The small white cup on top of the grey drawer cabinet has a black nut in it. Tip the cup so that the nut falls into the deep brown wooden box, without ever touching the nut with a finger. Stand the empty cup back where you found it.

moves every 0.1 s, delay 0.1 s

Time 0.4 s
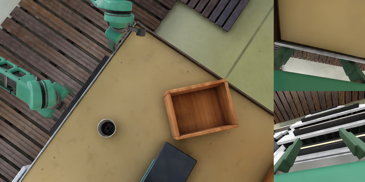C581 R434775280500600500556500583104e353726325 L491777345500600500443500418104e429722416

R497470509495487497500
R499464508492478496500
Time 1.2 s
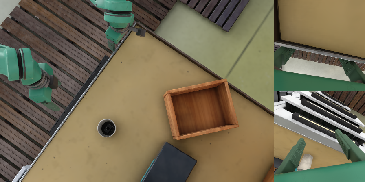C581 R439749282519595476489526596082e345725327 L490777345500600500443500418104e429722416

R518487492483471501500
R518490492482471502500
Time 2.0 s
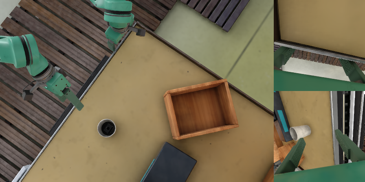C581 R454742275540577450425559530082e341724326 L490777345500600500443500418104e429722416

R515499493476477509500
R514499493475479510500
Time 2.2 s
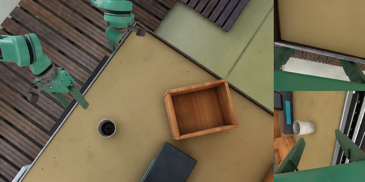C581 R457741273544570444418557506082e340724326 L490777345500600500443500418104e429722416

R513499493475481510500
R513500493474481511500
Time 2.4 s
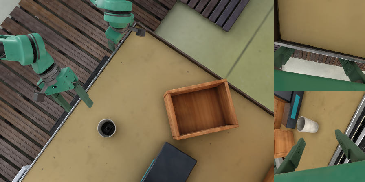C581 R460741272548562438415549483082e339724325 L490777345500600500443500418104e429722416

R513500493474483512500
R512500494474485512500
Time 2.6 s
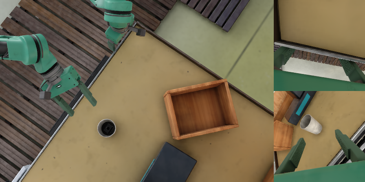C581 R463741270552554434415536462082e338723325 L490777345500600500443500418104e429722416

R511499495477487511500
R508500496481490510500
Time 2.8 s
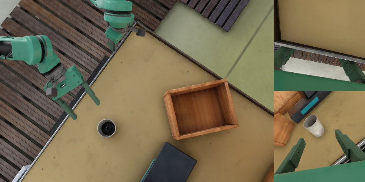C581 R466741269556544430418516445082e337723325 L491777345500600500443500418104e429722416

R506500497486493507500
R503501499491496504500
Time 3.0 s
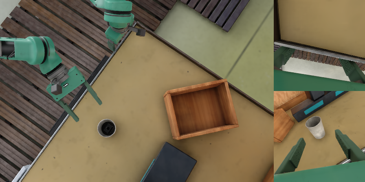C581 R467741268557540428420506440082e338723325 L490777345500600500443500418104e429722416

R501500500495498502500
hold
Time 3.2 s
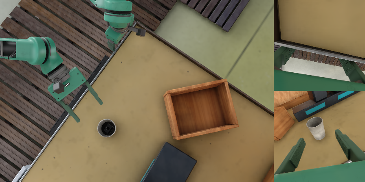C581 R468741268558538428422501438082e337723324 L490777345500600500443500418104e429722416

hold
R504502496
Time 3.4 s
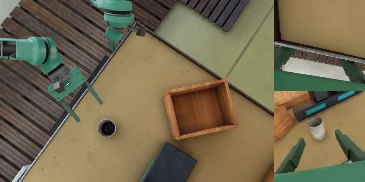C581 R468741268558537428422500438082e337723324 L490777345500600500443500418104e429722416

R509504492
R516507486
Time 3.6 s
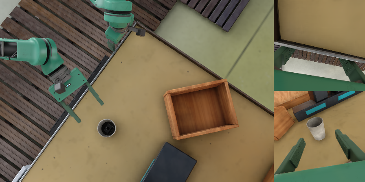C581 R469742267558537428422500437082e338724324 L490777345500600500443500418104e429722416

R520510481
R522513478
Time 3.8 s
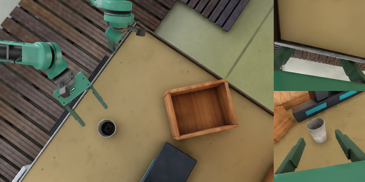C581 R473744264558537428422500438082e342724325 L490777345500600500443500418104e429722416

R521514477
R517513480
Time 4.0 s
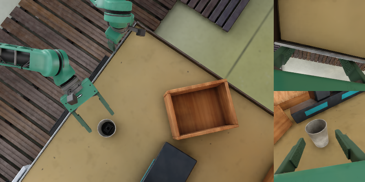C581 R478747259558537427422500438082e347725324 L490777345500600500443500418104e429722416

R512511484500500500464
R508507490
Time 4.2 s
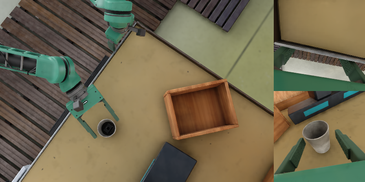C581 R482749254558537427422500438082e352726324 L491776345500600500443500418104e429722416

R505504494
R502502498
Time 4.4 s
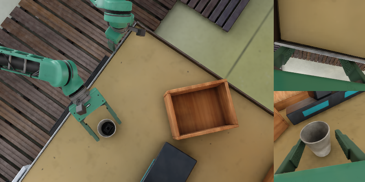C581 R483751252558537427422500438079e355726323 L490777345500600500443500418104e429722416

hold
R500500500
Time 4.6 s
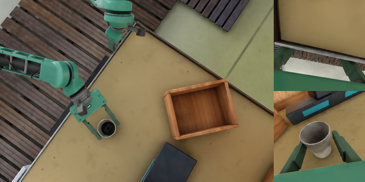C581 R483751252558537427422500438058e355726323 L490777345500600500443500418104e429722416

hold
hold
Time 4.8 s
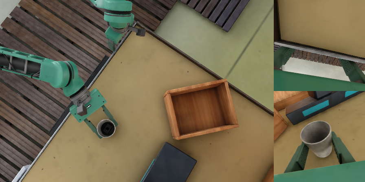C581 R483751252558537427422500438055e355726323 L490777345500600500443500418104e429722416

R500500500
R500499500
R500494500
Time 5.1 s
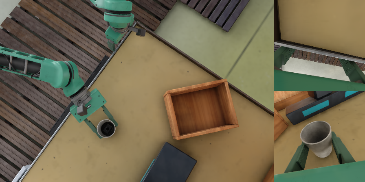C581 R483751252558537427422500438054e355726323 L490777345500600500443500418104e429722416

R501487500499499501500
R505475500498498502500
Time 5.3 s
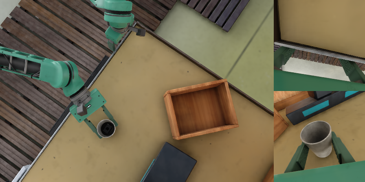C581 R483750252558537427422500438054e355726323 L490777345500600500443500418104e429722416

R511464501496497504500
R521458501493495506500
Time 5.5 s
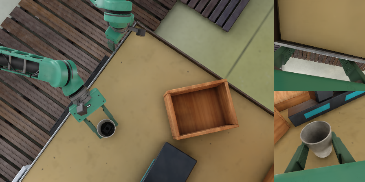C581 R484745252558537428423498436054e356726323 L490777345500600500443500418104e429722416

R531457502490493508500
R540461502489492510500
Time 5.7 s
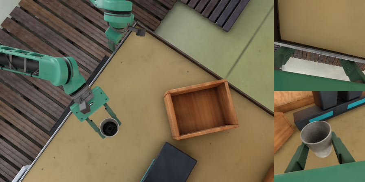C581 R488737252559536428425491434054e360726322 L490777345500600500443500418104e429722416

R544468503489492511500
R548473503489491511500
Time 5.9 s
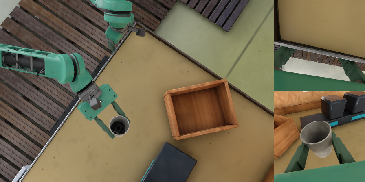C581 R497728253561535429430480431054e368725320 L490777345500600500443500418104e429722416

R550479504488491511500
R552483503488491511500
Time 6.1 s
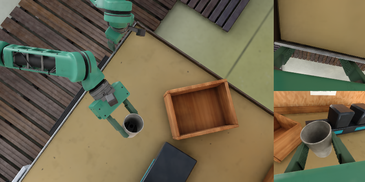C581 R507722254562534430437468429054e378724318 L490777345500600500443500418104e429722416

R553487504488491511500
R554490504488490511500
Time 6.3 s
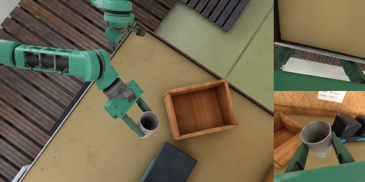C581 R518718254564533431445457429054e388720316 L490777345500600500443500418104e429722416

R554493504488490511500
R553495504488491511500
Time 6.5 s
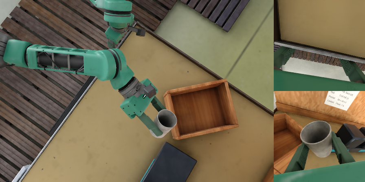C581 R530716255566532432454446430054e397716315 L490777345500600500443500418104e429722416

R553498504488491511500
R548500504489491510500
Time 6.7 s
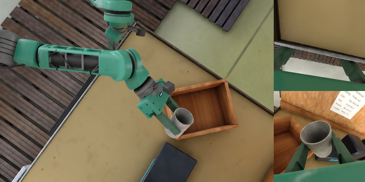C581 R542715256568531434463436432054e407710314 L490777345500600500443500418104e429722416

R540501503491492508500
R528503503494495506500
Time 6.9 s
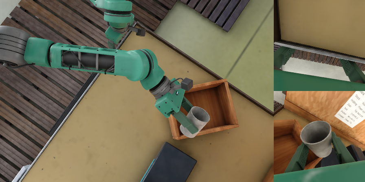C581 R553714257570531435473428436054e415703313 L491776345500600500443500418104e429722416

R518502502496497504500
R508502501
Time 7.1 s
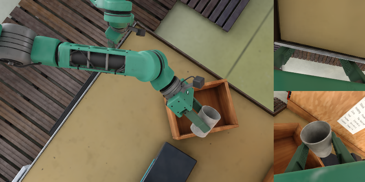C581 R560714258571531437480423440054e422695312 L491777345500600500443500418104e429722416

hold
R499501499500499500500
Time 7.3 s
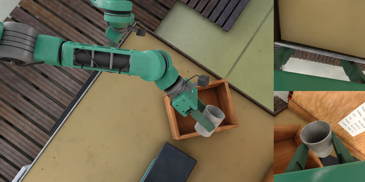C581 R562715258571531437481422440054e423695312 L490777345500600500443500418104e429722416

hold
hold
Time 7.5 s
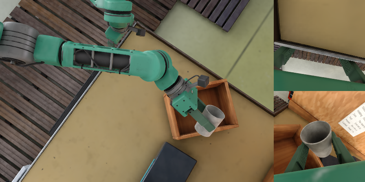C581 R561715258572531437481422440054e422695312 L490777345500600500443500418104e429722416

R500500500496499503500
R500500500491497508500
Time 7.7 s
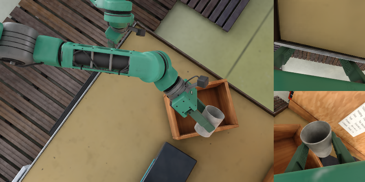C581 R561715258572531438481422440054e422695312 L490777345500600500443500418104e429722416

R500500501483493515500
R501500500477490520500
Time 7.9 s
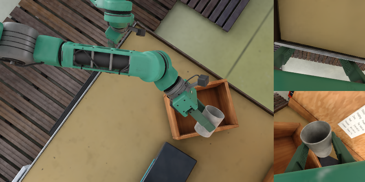C581 R561715258571531437490415448054e423695312 L490777345500600500443500418104e429722416

R500501500474488523500
R500500500472488525500
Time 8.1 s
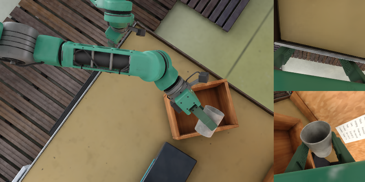C581 R561715258571531437504409459054e423695312 L490777345500600500443500418104e429722416

R500499500472488525500
R501498500472488525500
